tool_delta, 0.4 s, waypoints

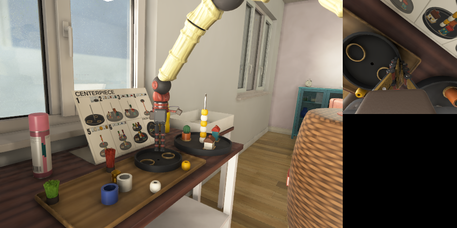R -39 324 892, 0 100 0, 1 0 100, 2. Base. Camera 361, 1 19 98, 100 -4 0

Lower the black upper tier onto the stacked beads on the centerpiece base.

R481525347500500492498
